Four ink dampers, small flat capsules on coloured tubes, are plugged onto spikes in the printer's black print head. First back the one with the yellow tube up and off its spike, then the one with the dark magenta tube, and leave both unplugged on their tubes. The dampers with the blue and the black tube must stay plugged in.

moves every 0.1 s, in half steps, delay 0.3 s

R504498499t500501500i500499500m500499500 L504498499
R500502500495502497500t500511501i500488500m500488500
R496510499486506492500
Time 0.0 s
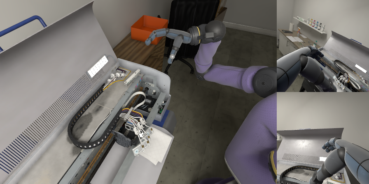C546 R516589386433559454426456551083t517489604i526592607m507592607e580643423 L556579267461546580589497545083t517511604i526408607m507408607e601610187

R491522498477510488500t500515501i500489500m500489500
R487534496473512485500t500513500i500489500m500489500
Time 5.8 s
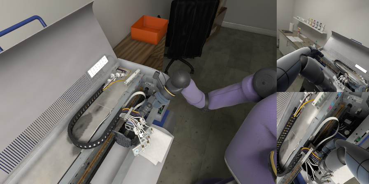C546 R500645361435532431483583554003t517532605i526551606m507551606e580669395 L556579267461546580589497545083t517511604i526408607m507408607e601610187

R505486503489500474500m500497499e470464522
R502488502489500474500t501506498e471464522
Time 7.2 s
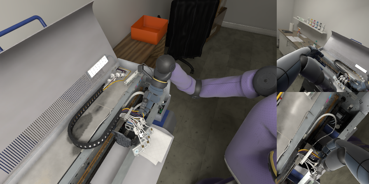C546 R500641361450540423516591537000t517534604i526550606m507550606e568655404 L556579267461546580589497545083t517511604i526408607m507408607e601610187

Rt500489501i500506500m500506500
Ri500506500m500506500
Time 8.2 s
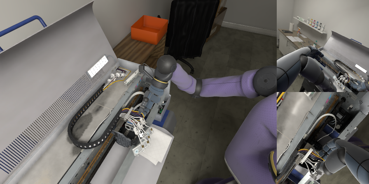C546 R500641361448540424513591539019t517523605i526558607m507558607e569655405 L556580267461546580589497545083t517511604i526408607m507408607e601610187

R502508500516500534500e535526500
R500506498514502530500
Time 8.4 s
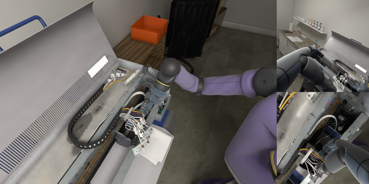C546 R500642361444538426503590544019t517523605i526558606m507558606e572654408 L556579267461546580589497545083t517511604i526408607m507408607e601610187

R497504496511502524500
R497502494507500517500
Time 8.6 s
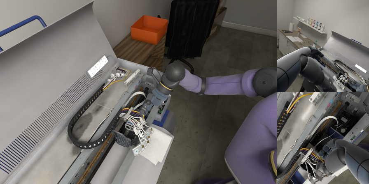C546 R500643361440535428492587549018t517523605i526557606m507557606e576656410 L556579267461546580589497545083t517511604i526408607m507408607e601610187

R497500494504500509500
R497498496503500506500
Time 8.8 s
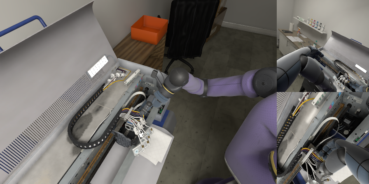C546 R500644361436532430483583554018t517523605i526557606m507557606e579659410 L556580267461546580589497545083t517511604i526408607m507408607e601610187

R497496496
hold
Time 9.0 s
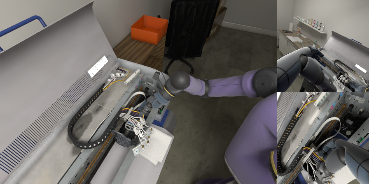C546 R499645360434530431478580556018t517523605i526557606m507557606e581660410 L556579267461546580589497545083t517511604i526408607m507408607e601610187

R500498500
hold
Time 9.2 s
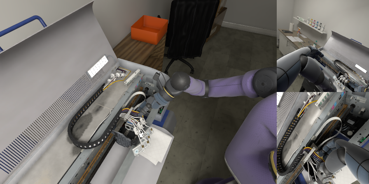C546 R499645360434530431477579556018t517523605i526557606m507557606e581660410 L556579267461546580589497545083t517511604i526408607m507408607e601610187

hold
Ri500499500m500499500
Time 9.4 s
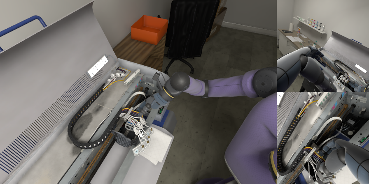C546 R498644360434530431477579556018t517523605i526557606m507557606e581660409 L556579267461546580589497545083t517511604i526408607m507408607e601610187

Rt500504500i500495500m500495500
hold
Rt500504500i500495500m500495500
Rt500504500i500495500m500495500
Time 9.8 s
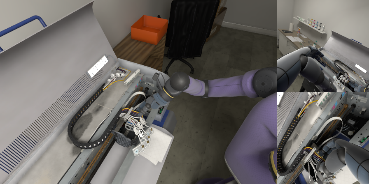C546 R498645360434530431477579556018t517523605i526557606m507557606e581660409 L556579267461546580589497545083t517511604i526408607m507408607e601610187

Rt500504500i500497500m500497500
Rt500504500i500498500m500498500
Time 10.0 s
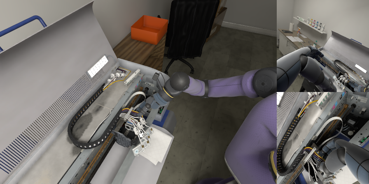C546 R498645360434530431477579556013t517525605i526554607m507554607e581660409 L556579267461546580589497545083t517511604i526408607m507408607e601610187

Rt500502499i500498499
Rt500505498i500495498m500497499
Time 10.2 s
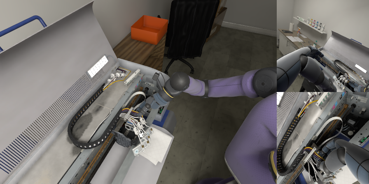C546 R498645360434530431477579556009t517527605i526551607m507551607e581660409 L556579267461546580589497545083t517511604i526408607m507408607e601610187

R504496499500500498500t500502499i500498499m500499499
R504496499497500496500t500505499i500496498m500498499
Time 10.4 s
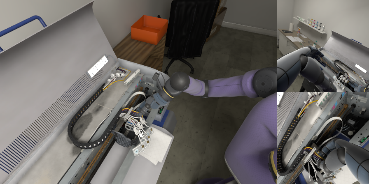C546 R498645360434530431477579556006t517528606i526550607m507550607e581660409 L556579267461546580589497545083t517511604i526408607m507408607e601610187

R504494499495500493500t500508498i500494498m500497499
R506492499493500487500
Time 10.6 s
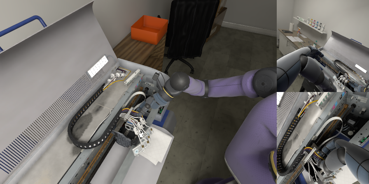C546 R498645360434530431477579556004t517530605i526549606m507549606e581660409 L556579267461546580589497545083t517511604i526408607m507408607e601610187

R506490499490498481500
R508490499490498478500t500507498
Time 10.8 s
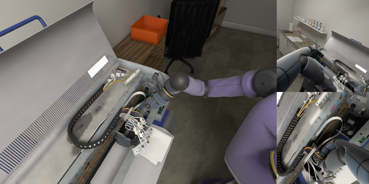C546 R498645360434530431479580556002t517531605i526549606m507549606e580660409 L556580267461546580589497545083t517511604i526408607m507408607e601610187

R510488500487500476500
R512486498487500474500t500506498
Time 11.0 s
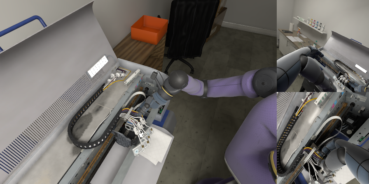C546 R498644360436532430483583554000t517533605i526549606m507549606e579659409 L556580267461546580589497545083t517511604i526408607m507408607e601610187

R512486498487498474500t500504499e471478499
R509484496487498474500t500502499i500494497e474468511
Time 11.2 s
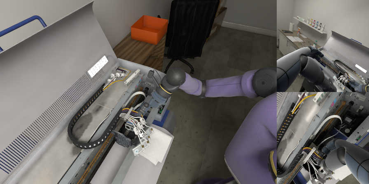C546 R498644360439534429490586550001t517533605i526549607m507549607e576658408 L556580267461546580589497545083t517511604i526408607m507408607e601610187

R507484497489498476500t500501500i500495498m500496499e478468512
R507488497490498481500t499497501i500497499m500498499e484474511
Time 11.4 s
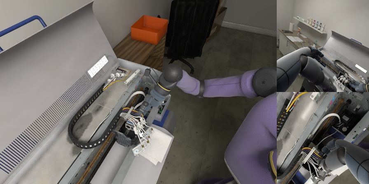C546 R499643360442536427499589546001t517534605i526550607m507550607e573657407 L556580267461546580589497545083t517511604i526408607m507408607e601610187

R507490497t499498501m500497499e491484508
hold
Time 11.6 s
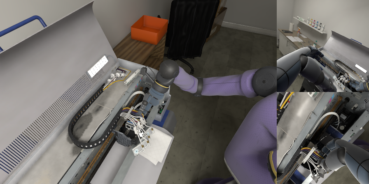C546 R499642360445538426508591541000t518534604i526550607m507550607e571654408 L556579267461546580589497545083t517511604i526408607m507408607e601610187

R507492497500500500500
Rt500499501i500498499m500498499
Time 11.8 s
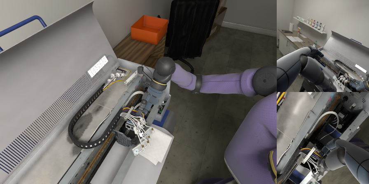C546 R499642360449540424514591538001t518534605i526550607m507550607e569651410 L556579267461546580589497545083t517511604i526408607m507408607e601610187

Rt500499500i500498498m500498498
R507494497500498500500i500497498m500497498
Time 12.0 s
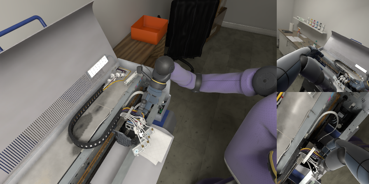C546 R499642360449540424515591537003t517532605i526551608m507551608e569650410 L556579267461546580589497545083t517511604i526408607m507408607e601610187

Ri500496498m500496498
Ri500495498m500495498
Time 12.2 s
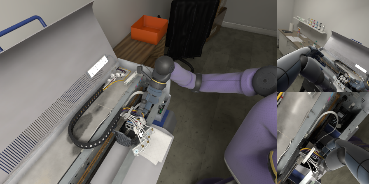C546 R499642360449540424516591537003t517532606i526551608m507551608e569650410 L556579267461546580589497545083t517511604i526408607m507408607e601610187

R504496499
Ri500495498m500495498
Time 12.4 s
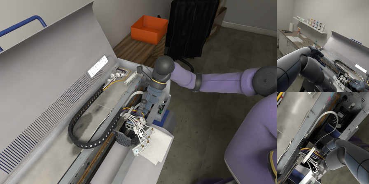C546 R499641360449540424516591537005t517531606i526552607m507552607e569650410 L556579267461546580589497545083t517511604i526408607m507408607e601610187

Ri500495498m500495498
hold
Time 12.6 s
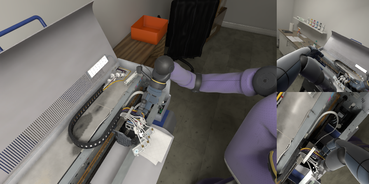C546 R499642360449540424516591538004t517531605i526551607m507551607e569650410 L556580267461546580589497545083t517511604i526408607m507408607e601610187

Ri500494497m500494497
hold
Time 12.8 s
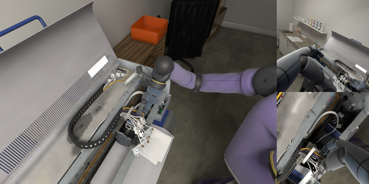C546 R499642360450540423516591538004t517531605i526551607m507551607e569650410 L556579267461546580589497545083t517511604i526408607m507408607e601610187

R506494497
R509494496500502502500e501494508
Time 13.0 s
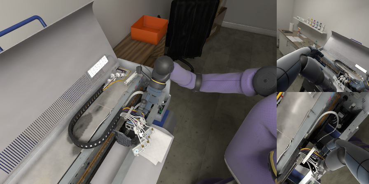C546 R499642360450540423516591538003t517531605i526550607m507550607e569650410 L556579267461546580589497545083t517511604i526408607m507408607e601610187

R509494496e504492511
hold
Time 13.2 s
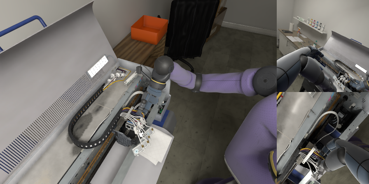C546 R499642360450540423516591538003t517531605i526550606m507550606e569650410 L556580267461546580589497545083t517511604i526408607m507408607e601610187

Ri500495498m500495498
hold
